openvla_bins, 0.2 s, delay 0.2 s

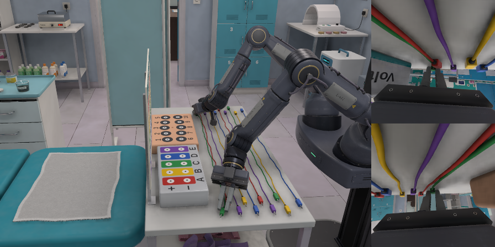R 52 -57 1657, -41 21 89, -87 20 -45, 11. L 114 252 1004, -28 85 -46, 94 15 -30, 11. Base. Camera 672, 1 -90 -43

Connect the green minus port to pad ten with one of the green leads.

129 113 113 105 139 140 0 127 105 127 149 113 128 0 128 128 128
